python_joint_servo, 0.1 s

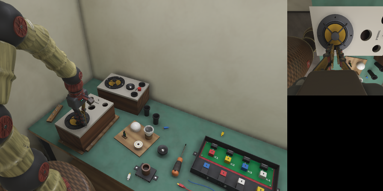R joints -30 -6 44 108 0 34 -69, 387 207 155, 0 0 -100, 99 15 0, 7. Torso joints 272. Base. Camera -30 -477 954, 61 45 -65, 59 -81 0
arm.servo_j([-0.523, -0.107, 0.772, 1.892, -0.003, 0.586, -1.199])
arm.gripper.move(0.007)
torso.move(0.272)
base.move(0.000, 0.000, 0.000)

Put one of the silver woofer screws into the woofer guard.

arm.servo_j([-0.518, -0.100, 0.771, 1.888, 0.000, 0.581, -0.684])
arm.gripper.move(0.000)
